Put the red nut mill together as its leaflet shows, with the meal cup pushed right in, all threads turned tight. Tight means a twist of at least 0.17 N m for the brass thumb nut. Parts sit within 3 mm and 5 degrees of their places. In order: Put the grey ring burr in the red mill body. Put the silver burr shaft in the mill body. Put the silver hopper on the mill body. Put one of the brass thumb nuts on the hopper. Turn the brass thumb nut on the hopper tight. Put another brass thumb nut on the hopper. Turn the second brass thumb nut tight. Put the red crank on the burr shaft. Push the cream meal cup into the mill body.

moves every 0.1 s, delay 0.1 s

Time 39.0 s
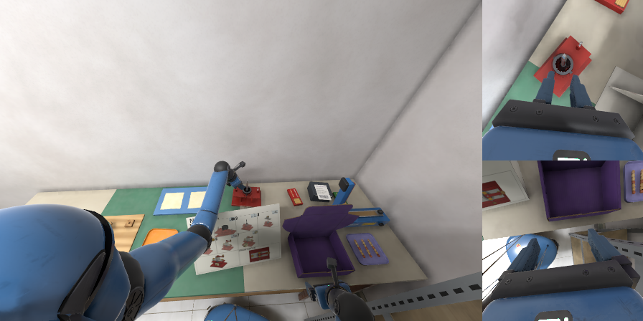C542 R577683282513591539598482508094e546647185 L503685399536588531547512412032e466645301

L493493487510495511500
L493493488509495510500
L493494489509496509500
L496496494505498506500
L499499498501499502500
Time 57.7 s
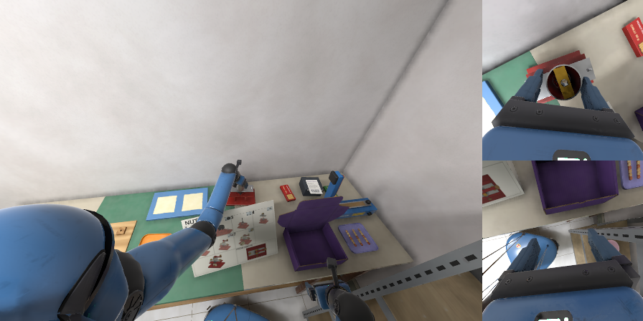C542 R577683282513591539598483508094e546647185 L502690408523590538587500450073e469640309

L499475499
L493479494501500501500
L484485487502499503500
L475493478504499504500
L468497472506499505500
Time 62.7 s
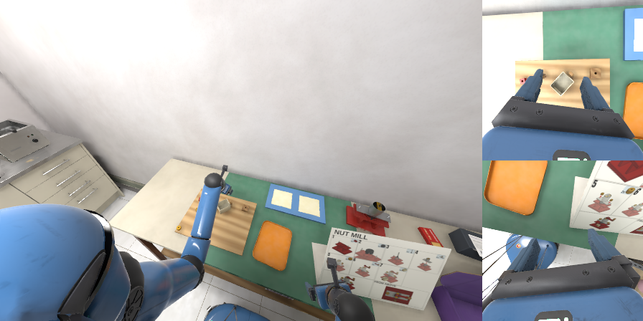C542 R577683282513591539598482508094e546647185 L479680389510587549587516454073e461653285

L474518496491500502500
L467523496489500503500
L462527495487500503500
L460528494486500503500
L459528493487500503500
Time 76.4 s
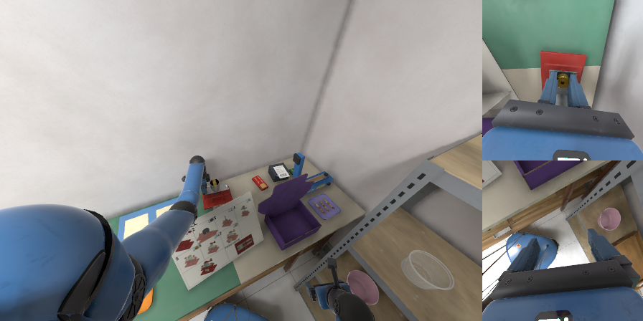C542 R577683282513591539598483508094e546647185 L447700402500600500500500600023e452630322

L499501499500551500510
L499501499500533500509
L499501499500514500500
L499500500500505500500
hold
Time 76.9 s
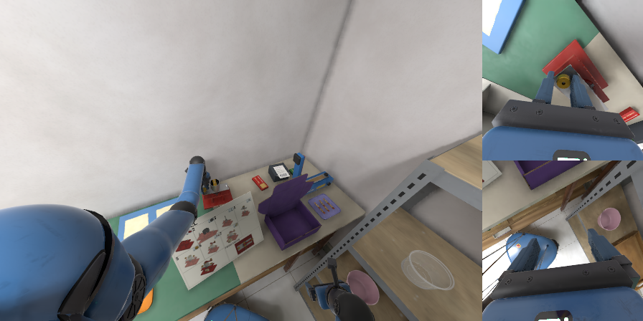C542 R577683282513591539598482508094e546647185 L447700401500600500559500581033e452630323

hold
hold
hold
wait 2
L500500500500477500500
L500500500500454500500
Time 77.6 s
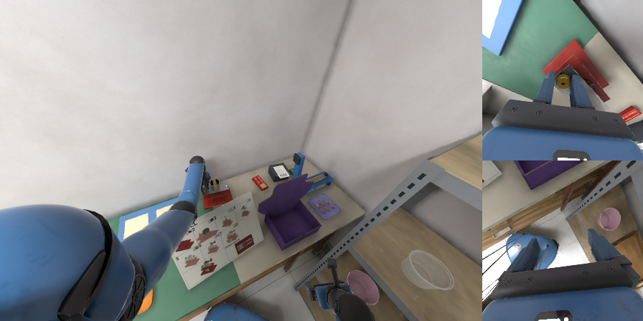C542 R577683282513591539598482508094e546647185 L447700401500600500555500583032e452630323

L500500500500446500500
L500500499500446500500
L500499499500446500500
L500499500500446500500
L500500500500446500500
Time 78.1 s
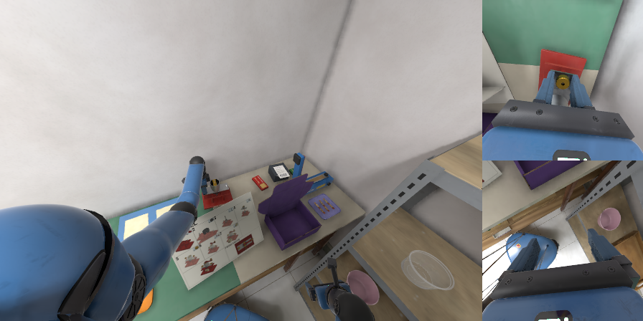C542 R577683282513591539598483508094e546647185 L447700401500600500449500586032e452630322

L500500500500446500500
L500500500499446500500
L500499500499446500500
L500499500500446500500
L500500500500446500500
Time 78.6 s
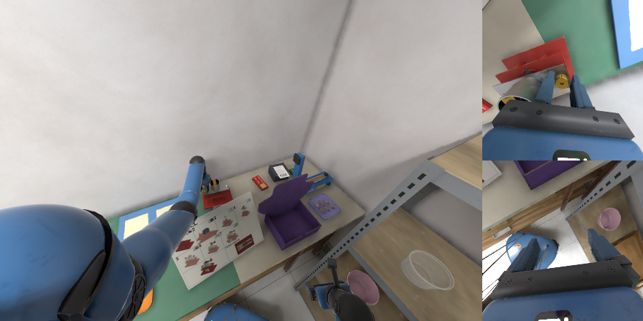C542 R577683282513591539598482508094e546647185 L447700401500600500400500501032e452630322

L500500500500446500500
L500500500500446500500
L500500499500446500500
L500500500500446500500
L500500500500446500500
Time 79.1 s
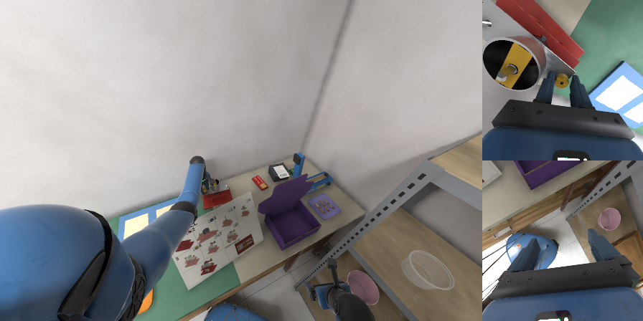C542 R577683282513591539598482508094e546647185 L447700401500600500447500415032e452630322

L500499500500446500500
L500499500500447500500
L500500500500446500500
L500500500500446500500
L500500500500446500500
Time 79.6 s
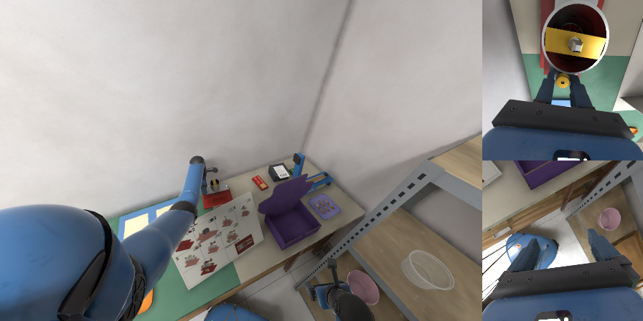C542 R577683282513591539598482508094e546647185 L447700401500600500546500411032e452630323

L500499500500446500500
L500500499500450500481
L500500499500467500500
L500500500500485500500
hold
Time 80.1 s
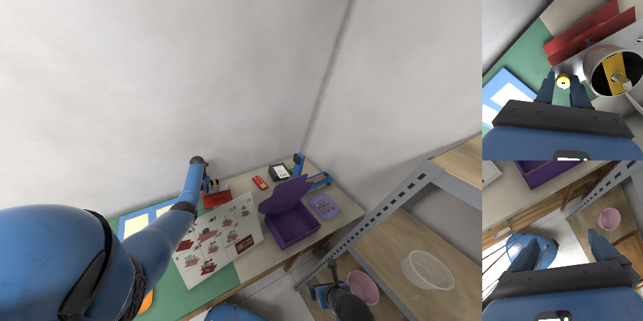C542 R577683282513591539598483508094e546647185 L447700401501600500593499463024e452630322

hold
hold
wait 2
L500499501501523500500
L500499501501545500500
L500499500500553500500
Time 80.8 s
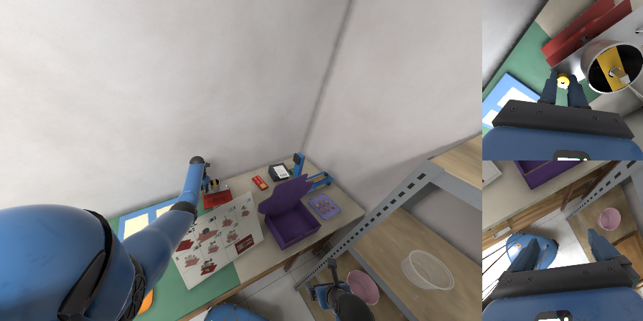C542 R577683282513591539598482508094e546647185 L447700401501600500576500435024e452630322

L500499500500554500500
L500499500501554500500
L500499500501554500500
L500499499500554500500
L500499499500554500500
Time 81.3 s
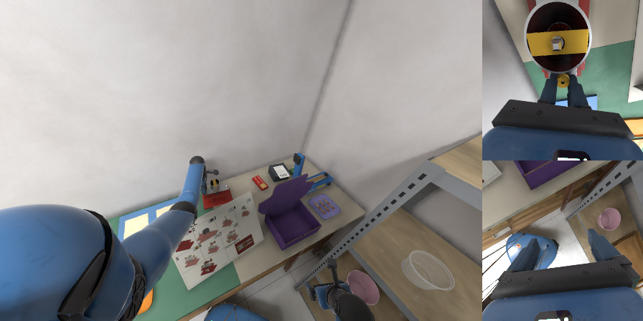C542 R577683282513591539598482508094e546647185 L447700401500600500484500401024e452630322

L500499499501554500500
L500499499501554500500
L500499498500554500500
L500499498500554500500
L500499498500554500500
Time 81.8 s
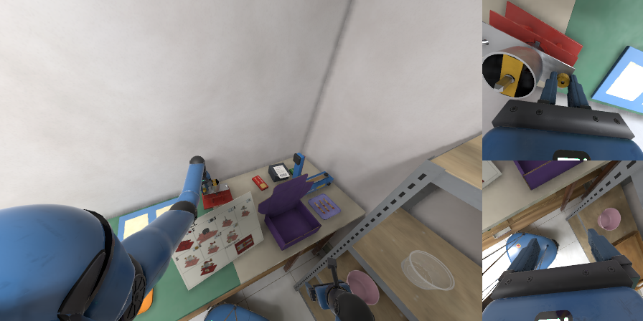C542 R577683282513591539598483508094e546647185 L447700401500600500407500463024e452630322

L500499498500554500500
L500499498500554500500
L499499498500554500500
L499499498500554500500
L498499498500555500500
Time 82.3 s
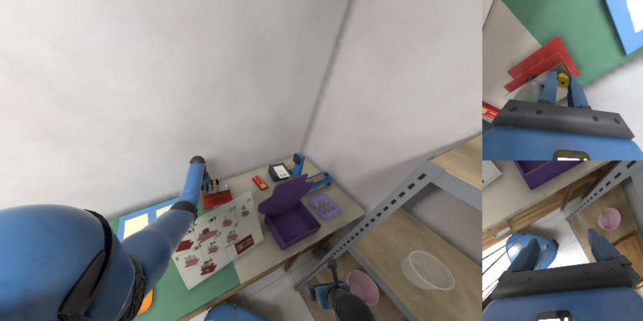C542 R577683282513591539598483508094e546647185 L447700402500600500420500560024e452630322

L498499498500554500500
L498499498500554500500
L498499498500554500500
L498499499500554500500
L498499499500554500500
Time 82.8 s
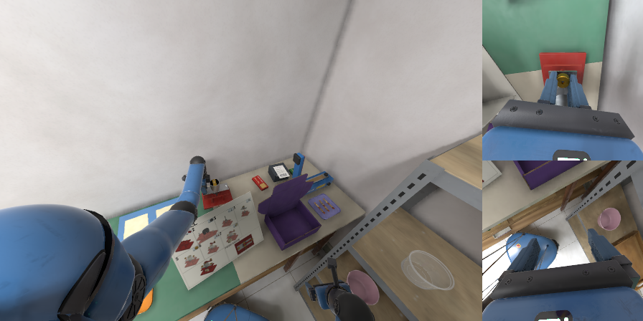C542 R577683282513591539598483508094e546647185 L447700401500600500511500599024e452630322

L498499499501550500510
L497499499501533500508
L497499500500515500500
hold
hold
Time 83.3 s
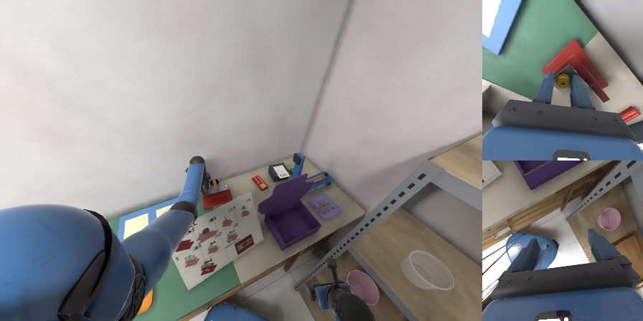C542 R577683282513591539598483508094e546647185 L447700401500600500559500581032e452630322

L500500499
hold
hold
hold
hold
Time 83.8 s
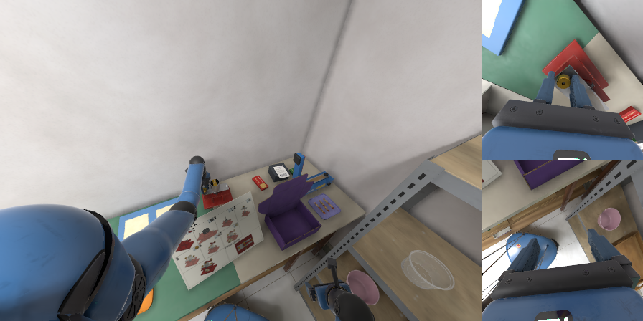C542 R577683282513591539598483508094e546647185 L447700401500600500559500581032e452630322

hold
L500499500500478500500
L500499500500455500500
L500500500500447500500
L500500500500446500500
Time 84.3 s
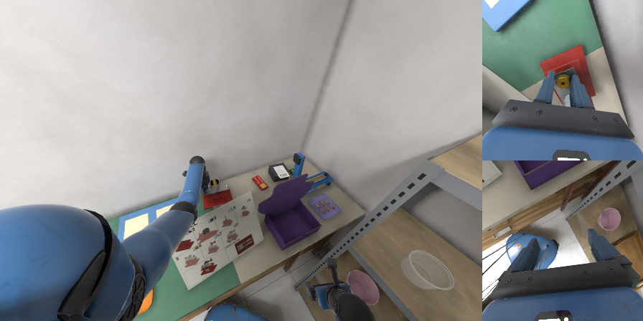C542 R577683282513591539598482508094e546647185 L447700401500600500509500600032e452630322

L500500500500446500500
L500500500500446500500
L500500500500446500500
L500499500499446500500
L500499499499446500500
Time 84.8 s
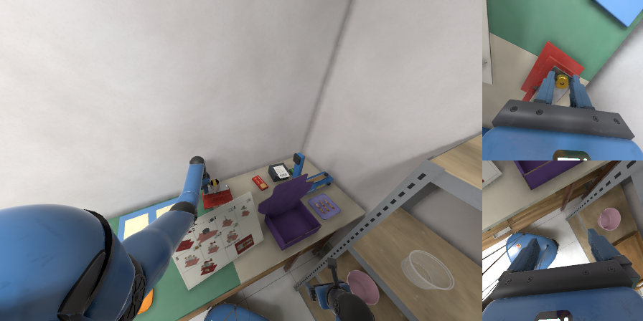C542 R577683282513591539598482508094e546647185 L447700401500600500419500559032e452630322

L500499500500446500500
L500500500500446500500
L500500500500446500500
L500500499500446500500
L500500499500446500500
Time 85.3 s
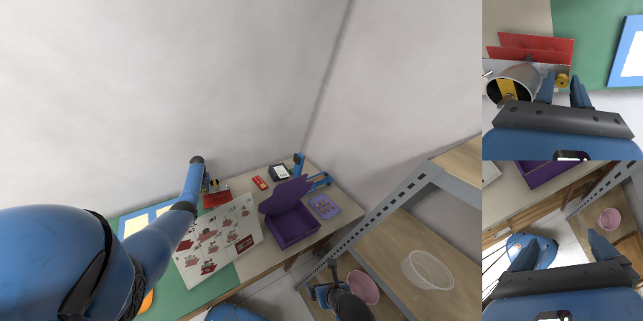C542 R577683282513591539598482508094e546647185 L447700401500600500408500461032e452630322

L500500500500446500500
L500499500500446500500
L500499500500446500500
L500500500500446500500
L500500500500446500500
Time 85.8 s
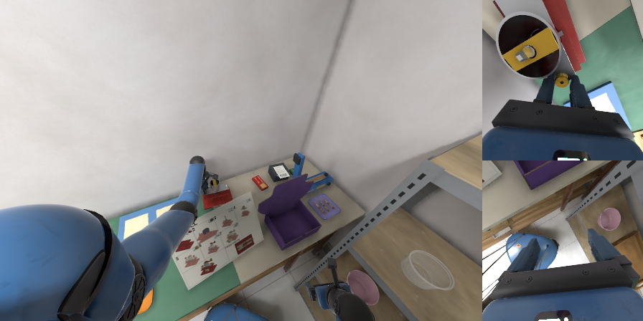C542 R577683282513591539598483508094e546647185 L447700401500600500486500401032e452630323

L500500500500446500500
L500500500500446500500
L500499500500446500500
L500499500500446500500
L500500499500450500481
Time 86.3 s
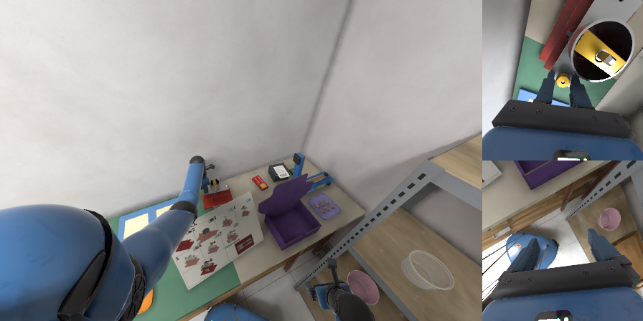C542 R577683282513591539598482508094e546647185 L447700401500600500577500437032e452630323

L500500499500467500500
L500500500500485500500
hold
hold
hold
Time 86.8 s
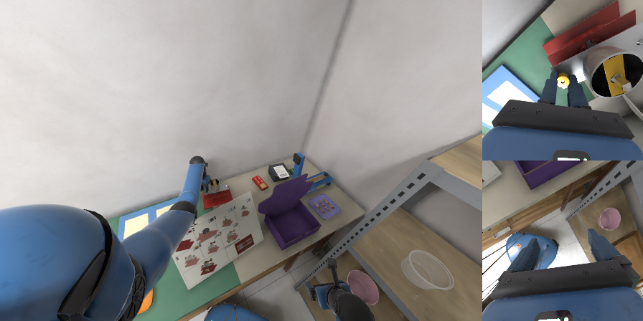C542 R577683282513591539598483508094e546647185 L447700401501600500593499464024e452630323

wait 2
L500500501501523500500
L500500501501545500500
L500499501501553500500
L500499500501554500500
L500499500501555500500
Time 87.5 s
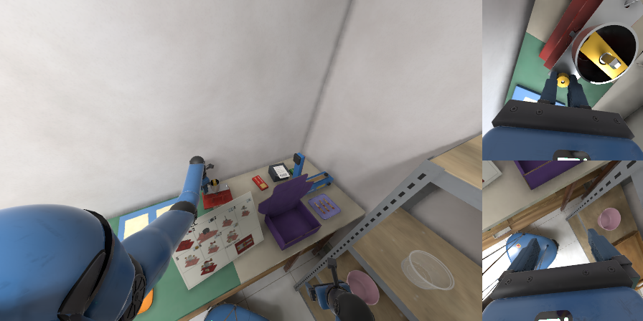C542 R577683282513591539598482508094e546647185 L447700401501600500562500421024e452630322

L500499500500554500500
L501499500500554500500
L501499499501554500500
L501499499501554500500
L501499498500554500500
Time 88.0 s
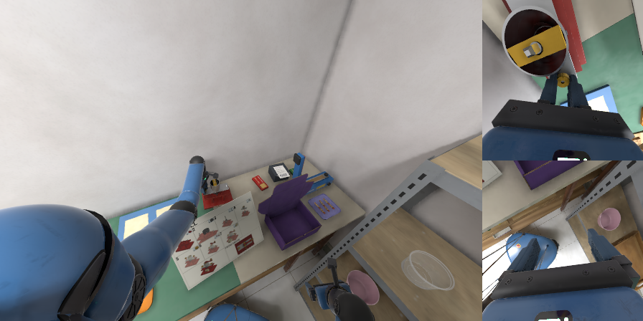C542 R577683282513591539598482508094e546647185 L447700401500600500455500411024e452630322

L501499498500555500500
L500499498500554500500
L500499498500554500500
L500499497500554500500
L500499497500554500500
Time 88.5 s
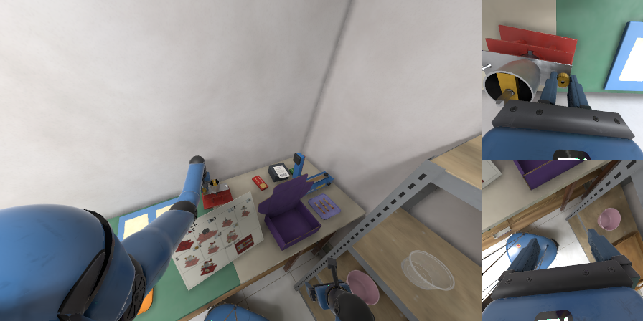C542 R577683282513591539598483508094e546647185 L447700402500600500400500493024e452630322

L499499497500554500500
L499499497500554500500
L499499497500554500500
L498499498500554501500
L498499498500554501500
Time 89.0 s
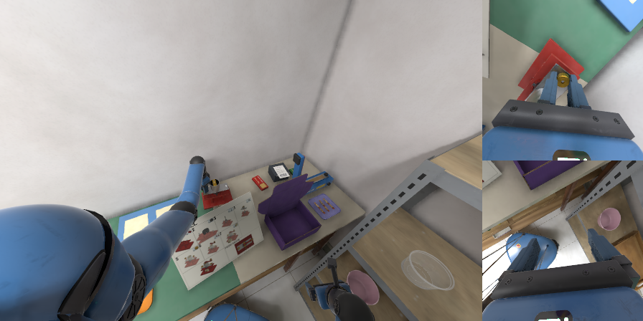C542 R577683282513591539598483508094e546647185 L447700401501600500443500582024e452630322

L498499498500554501500
L497499499500554501500
L497499499500554500500
L497499499501550500510
L497499500501533500508
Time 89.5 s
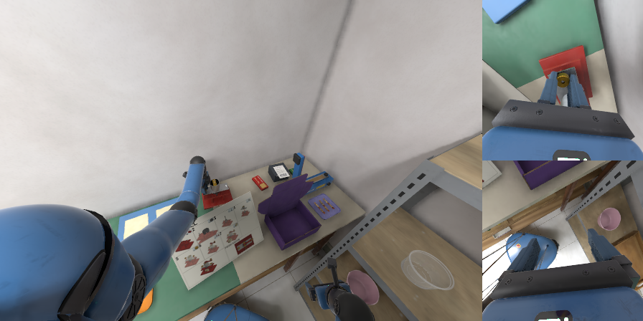C542 R577683282513591539598483508094e546647185 L447700401501600500540500592024e451630322

L497499500500515501500
hold
hold
hold
hold
